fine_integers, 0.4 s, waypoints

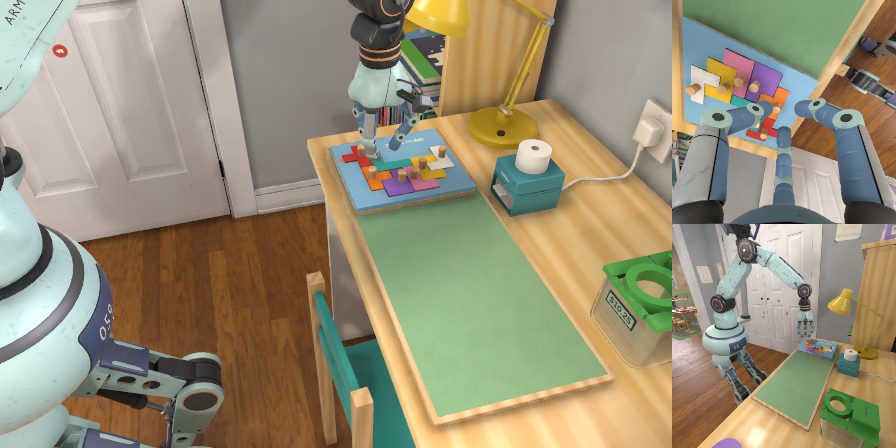R 494 182 134, 2 1 -100, -100 2 -2, 29, tips 0 -23 146, 19 11 146, -19 11 147. Base. Camera 324 -545 641, 9 73 -68, 99 -16 -4
49353,18187,13443,-21795,22285,-81,2861,0,-2261,14650,1909,1098,14637,-1932,1112,14657,0,0,0

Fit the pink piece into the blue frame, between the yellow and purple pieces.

40838,15491,13892,-21879,22364,10,2949,0,-2318,14608,1922,1154,14602,-1908,1069,14595,-11,4,0
